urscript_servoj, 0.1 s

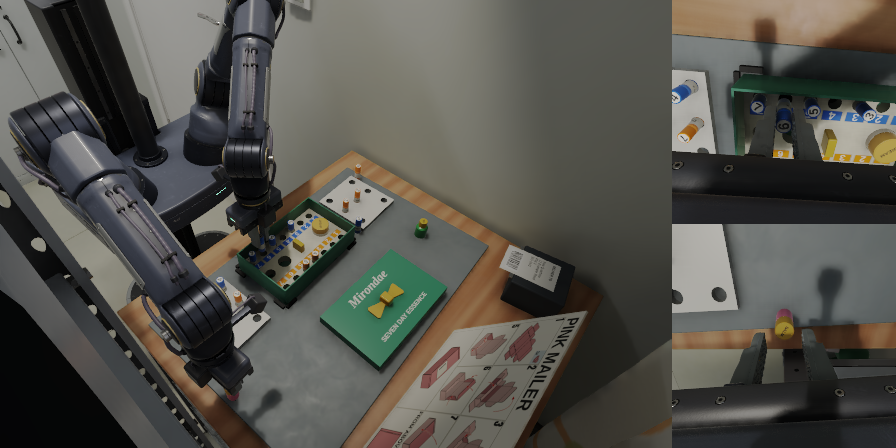R joints -7 51 -21 63 -4 66 83, 606 -271 86, 0 0 -100, 100 4 0, 35. L joints -29 43 5 97 -26 54 51, 424 -19 88, 0 0 -100, 0 100 0, 15. Torso joints 474. Base. Camera 902 -371 784, -41 53 -75, 77 64 3
servoj([-0.1190, 0.8846, -0.3647, 1.0969, -0.0773, 1.1532, 1.4513]) # right
rq_move(174) # right
servoj([-0.5130, 0.7574, 0.0943, 1.6923, -0.4468, 0.9421, 0.8965]) # left
rq_move(221) # left
set_torso([0.474])
set_base([0.000, 0.000, 0.0000])

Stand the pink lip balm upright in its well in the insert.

servoj([-0.1212, 0.8852, -0.3722, 1.1039, -0.0710, 1.1383, 1.4816]) # right
servoj([-0.5102, 0.7659, 0.0897, 1.6991, -0.4518, 0.9230, 0.8986]) # left
rq_move(230) # left
set_base([0.000, 0.000, 0.0001])
